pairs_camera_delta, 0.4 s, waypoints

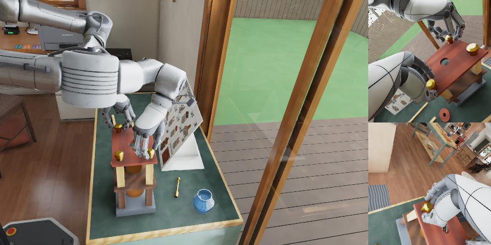R -108 88 874, -8 82 57, -61 41 -68, 31, tips 15 27 134, 26 74 135, 7 74 135, -11 44 71. L -232 10 966, -9 82 57, -100 -5 -8, 31, tips 15 -27 134, 26 -74 135, 6 -74 135, -11 -43 71. Base. Camera 866, 9 -82 -57

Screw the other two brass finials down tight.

R: position x=-1 y=+0 z=+1 rotation rx=+0.0 ry=-0.1 rz=+0.1 grip=-1 thumb thumb_x=+0 thumb_y=-1 thumb_z=+0 index index_x=+0 index_y=+0 index_z=+0 ring ring_x=+0 ring_y=+0 ring_z=+0 | L: position x=+0 y=+0 z=+2 rotation rx=+0.2 ry=+0.0 rz=+0.0 grip=-1 thumb thumb_x=+0 thumb_y=+0 thumb_z=+0 index index_x=+0 index_y=+1 index_z=+0 ring ring_x=+0 ring_y=+0 ring_z=-1 | base forward=+0 left=+0 turn_left=+0.0
